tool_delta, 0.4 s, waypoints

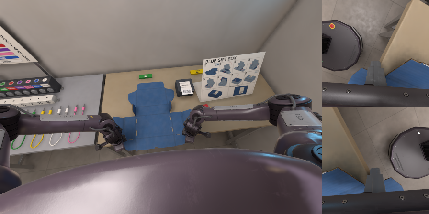R 178 773 217, 11 99 2, -23 4 -97, 0. L -243 761 166, -10 99 -1, -45 -4 89, 0. Base. Camera 774, 0 87 49, 100 0 0

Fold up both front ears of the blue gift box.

R501501495 L499500501500500500501 B500500500
